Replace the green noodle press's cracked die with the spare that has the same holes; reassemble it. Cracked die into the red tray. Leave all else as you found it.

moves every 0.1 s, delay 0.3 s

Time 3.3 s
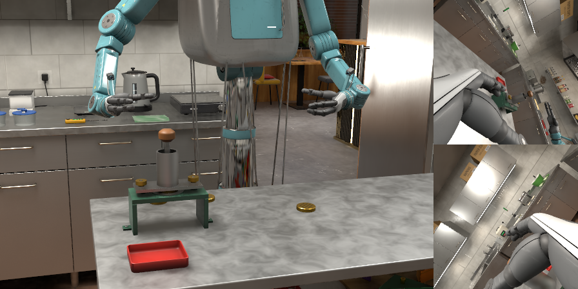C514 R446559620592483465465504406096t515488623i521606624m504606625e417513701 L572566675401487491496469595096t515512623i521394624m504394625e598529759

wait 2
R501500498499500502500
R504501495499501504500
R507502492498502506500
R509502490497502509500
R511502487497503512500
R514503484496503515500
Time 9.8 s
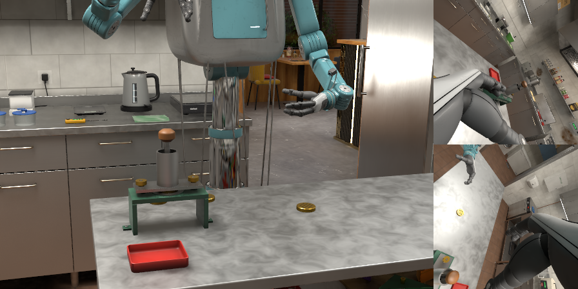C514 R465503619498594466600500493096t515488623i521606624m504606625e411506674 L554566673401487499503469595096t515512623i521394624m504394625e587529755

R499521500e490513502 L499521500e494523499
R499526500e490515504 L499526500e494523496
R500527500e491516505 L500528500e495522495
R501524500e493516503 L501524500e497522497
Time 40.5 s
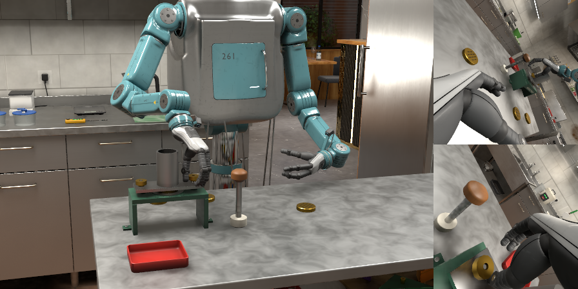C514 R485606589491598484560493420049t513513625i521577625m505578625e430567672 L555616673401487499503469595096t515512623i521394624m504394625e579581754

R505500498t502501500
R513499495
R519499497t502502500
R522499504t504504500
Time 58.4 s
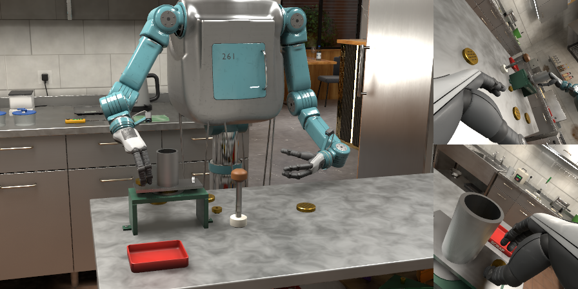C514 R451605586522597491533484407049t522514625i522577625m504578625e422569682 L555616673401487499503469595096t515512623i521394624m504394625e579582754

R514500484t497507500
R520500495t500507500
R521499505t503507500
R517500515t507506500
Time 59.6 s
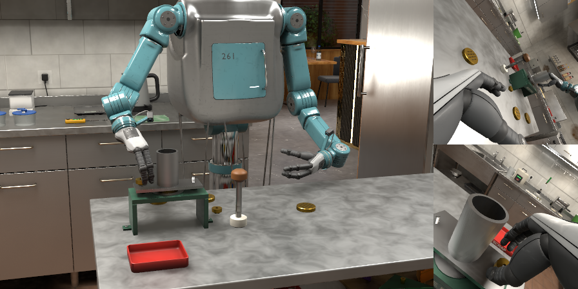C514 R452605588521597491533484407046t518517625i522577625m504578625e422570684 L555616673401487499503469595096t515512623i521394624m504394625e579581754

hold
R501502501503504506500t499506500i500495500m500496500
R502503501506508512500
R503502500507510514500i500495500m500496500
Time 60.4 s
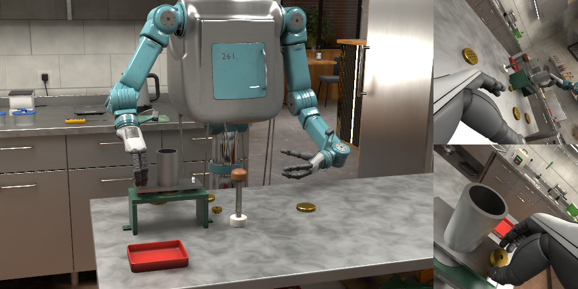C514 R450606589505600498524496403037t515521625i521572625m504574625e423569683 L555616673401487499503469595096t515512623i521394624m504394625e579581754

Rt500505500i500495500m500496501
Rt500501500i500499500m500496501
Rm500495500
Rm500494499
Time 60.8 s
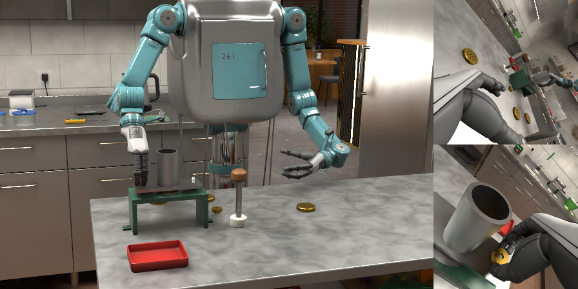C514 R450606589500600500520500402027t515526625i522567626m504569625e425569681 L555616673401487499503469595096t515512623i521394624m504394625e579581754

R499500500500497500500m500494499
R500500500500483500500t500504499i499498499m500499499
R500500501500468500500t500510498i499494499m500499499
R499500500500460500500t500514497i499491498m500497499
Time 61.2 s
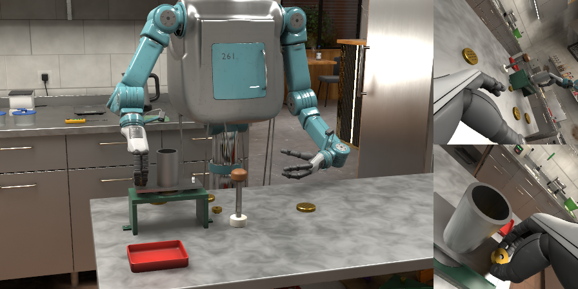C514 R450606589500600500521500402025t515525625i522567626m504564625e425569681 L555616673401487499503469595096t515512623i521394624m504394625e579581754

R499500499500459500500t500515496m500496498e491481478
R499500499500459499500t500515496i500490497m500495498
R500499499500461499500t499516495i500489497m500494498
R500497499500475500500
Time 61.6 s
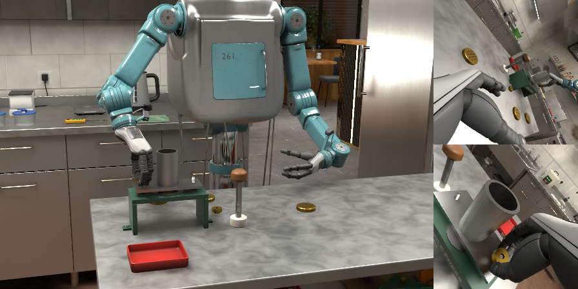C514 R450606589499600500556500417023t516527625i521566626m504564625e418564677 L555616673401487499503469595096t515512623i521394624m504394625e579581754

R500496499500490500500
Rm501494498
R499498500
Rt499511497i499493498m501495498
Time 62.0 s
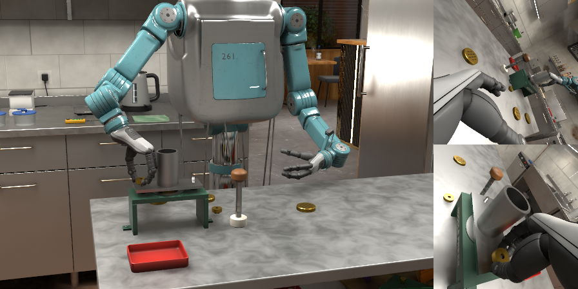C514 R450606589500600500590500456021t516528624i522565625m504564625e419557667 L555616673401487499503469595096t515512623i521394624m504394625e579581754

hold
R500498499t500513497i499491498
R499488499499501500500t500515496i499490497m500494497
R497479498498502500500t500516496
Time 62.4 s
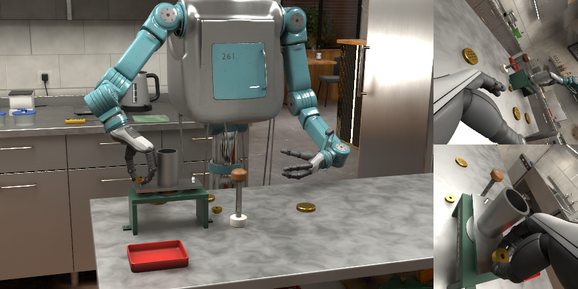C514 R450605589500600500590500456021t515528624i522565625m504564626e419557667 L555616673401487499503469595096t515512623i521394624m504394625e579581754

R489484492495506501500
R480496487492511501500t500511497i500494498m500495498
R471513486490516500500t501513497i500493498
R465525490489519499500t501514496i499492497m500494498
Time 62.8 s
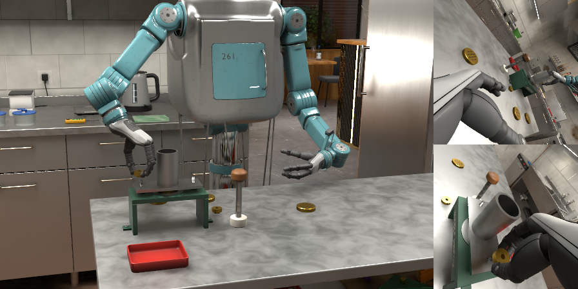C514 R449601589500600498589499455021t514528624i521565625m504564625e417556667 L555616673401487499503469595096t515512623i521394624m504394625e579581754

R466535500492520498500t502516495i499491497
R471539511496519498500
R478541521501520497500t502516496
R485540527505520497500
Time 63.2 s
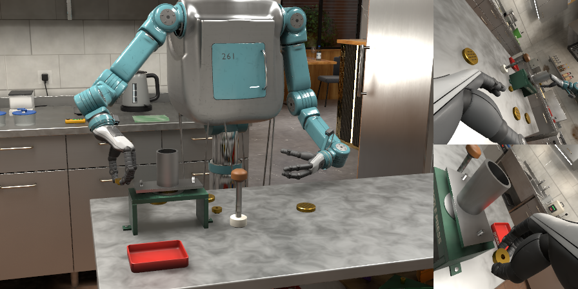C514 R438604583498599485578492438022t514528624i522564625m504564625e414558673 L555616673401487499503469595096t515512623i521394624m504394625e579581754

R491538529509519497500t501511498i500494499m501495499
R495536527511517497500e510513517
R498529518509513498500
R500522509506507499500t501511497i499493498m500495498
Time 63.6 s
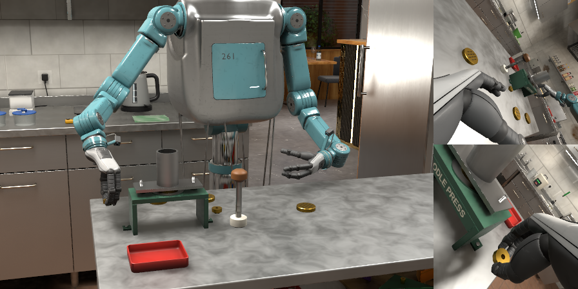C514 R428623592498599488553491416021t514528624i521565625m504564625e414565686 L555616673401487499503469595096t515512623i521394624m504394625e579581754

R500515502503503500500t501512497
R500510500t501511497
R500505500
hold
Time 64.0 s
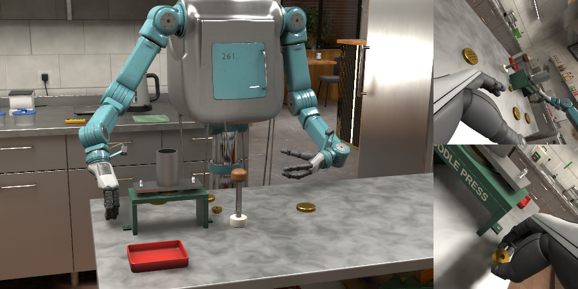C514 R427634599500600499539499408022t514528625i522565625m504564626e418569690 L555616673401487499503469595096t515512623i521394624m504394625e579581754

hold
R500501500t501509498i500495499m500496499
Rt500503500i500498500m500499500
Rt500499500i500501500m500501500
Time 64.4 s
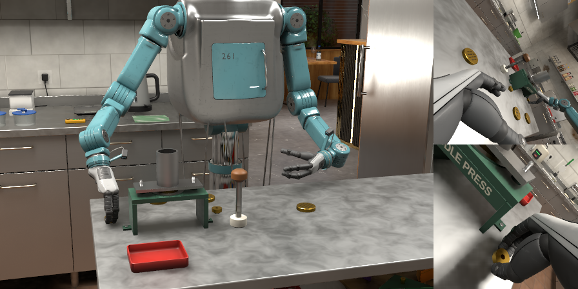C514 R427636599500600500539500408022t514527624i521565625m504564625e419570689 L555616673401487499503469595096t515512623i521394624m504394625e579581754

Rt500499500i500501500m500502500
Rt500499500i500502500m500502500
R500501500t500498500i500503500m500503500
Rt500495500i500506500m500506500
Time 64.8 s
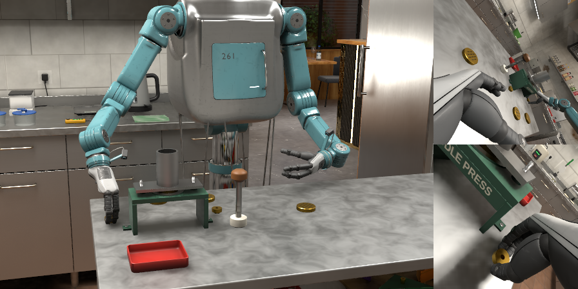C514 R427637599500600500539500408025t514525625i521566626m504565626e419570689 L555616673401487499503469595096t515512623i521394624m504394625e579581754

Rt501492500i500507500m500507500
hold
Rt501494499
R500498500t500499500
R500484500499498500500t500496500i499507500m501506500
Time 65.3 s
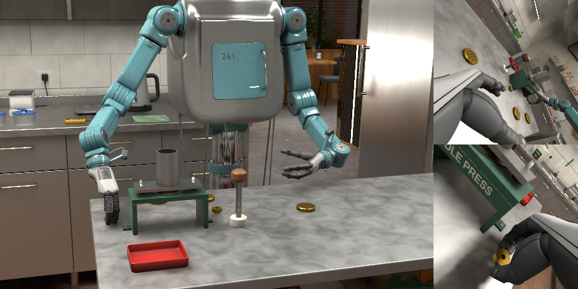C514 R427637599500600500539500408034t514522625i521571626m503571626e419570689 L555616673401487499503469595096t515512623i521394624m504394625e579581754

R500468499497496500500t500491500i500511500m501512500
R502455496493491501500t500486500i500516500m500516500
R503448492490486502500t500485500i500515500m500516500
R506447486488483503500t500490500
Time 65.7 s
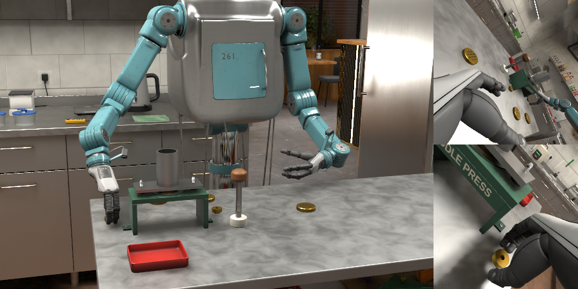C514 R427634599500600499540499408042t515517625i521575626m504574626e418569690 L555616673401487499503469595096t515512623i521394624m504394625e579581754

R508449482489482503500
R510450477490483503500
R512452475490483504500
R515454473491484504500
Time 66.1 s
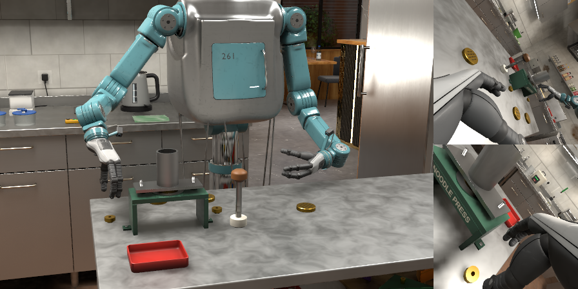C514 R428614595498599486556489418076t515501625i521593626m504592626e410565691 L555616673401487499503469595096t515512623i521394624m504394625e579581754

R518456473493484505500
R523457474494484505500
R529459477495484505500
R536464488497485506500
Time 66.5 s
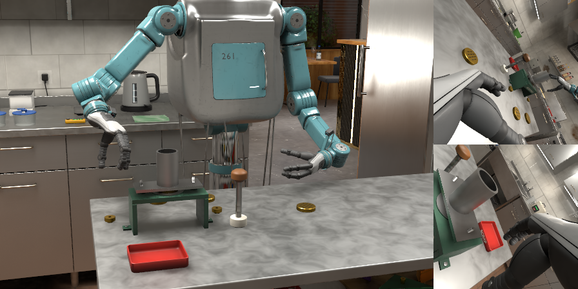C514 R433593584498596471575483436079t515500625i521594626m504594626e407558682 L555616673401487499503469595096t515512623i521394624m504394625e579581754

R541471501498485506500
R542484519500484506500e507500493
R538497534501484506500
R532509543502485506500
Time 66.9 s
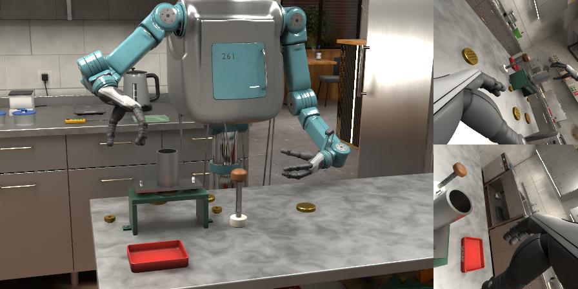C514 R443578575498593464587485454079t515500625i521594626m504594626e410550668 L555616673401487499503469595096t515512623i521394624m504394625e579581754

R526516544502485505500
R518521535503487504500
R511521523503490503500
R505514511502494501500
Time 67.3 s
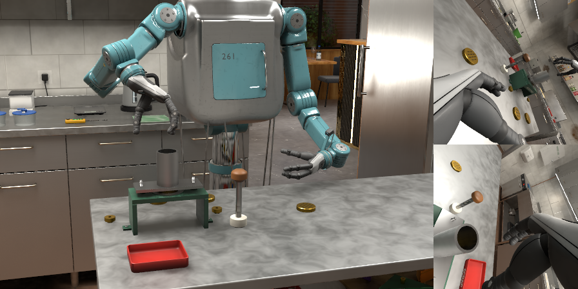C514 R461573587496593464597495477079t515500625i521594626m504594626e411551668 L555616673401487499503469595096t515512623i521394624m504394625e579582754

R502506504
hold
hold
R500512496t500502500i500499500m500498500
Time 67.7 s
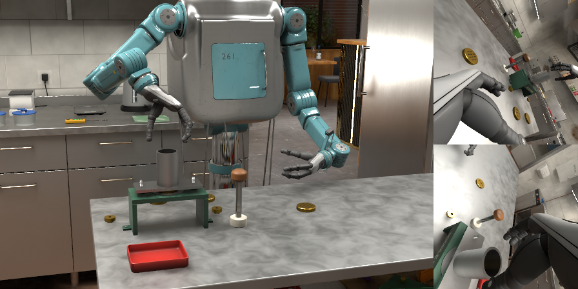C514 R467581598497594466600500492079t515500625i521594626m504594626e410553672 L555616673401487499503469595096t515512623i521394624m504394625e579582754

R499523491t500504500i500497500m500496500
R499526490t500504500
R499522491t500504500i500497500m500495500
R500518494t500504500i500497500m500495500
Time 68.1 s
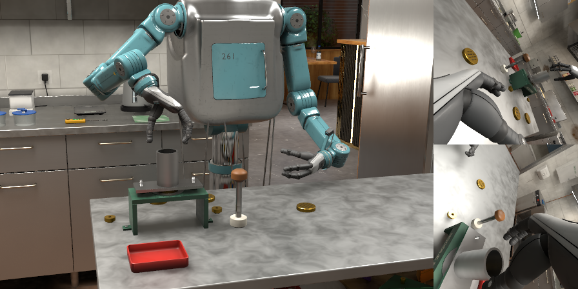C514 R467583598498594467600500492079t515500625i521594626m504594626e410554672 L555616673401487499503469595096t515512623i521394624m504394625e579581754

R500514496t500504500i500497500m500495500
R500508498t500504500i500497500m500495500
Rt500504500i500497500m500495500
Rt500504500i500497500m500495500
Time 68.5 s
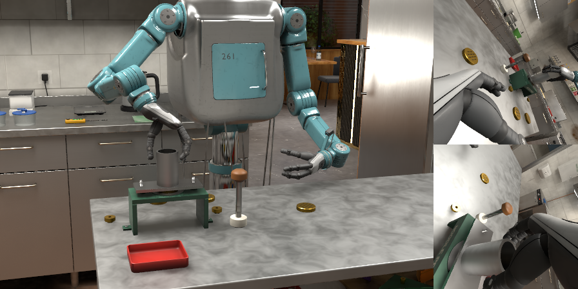C514 R467592594498594467600500493069t515505625i521590626m504588626e413557672 L555616673401487499503469595096t515512623i521394624m504394625e579582754

R500500500t500504500i500497500m500495500
Rt500504500i500496500m500494500
Rt500504500m500494500
Rt500504500i500496500m500500499
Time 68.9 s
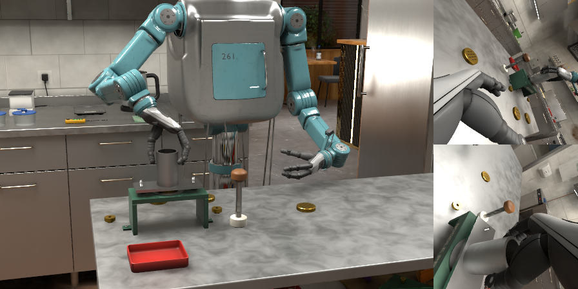C514 R467594594498594466600500492061t515509625i521587626m504583626e414557672 L555616673401487499503469595096t515512623i521394624m504394625e579582754

Rt500499500i500496500
Ri500496500
Rt500505499m500496499
Rt501519498i500489499m500492499
Rt502530494i500482497m500489498
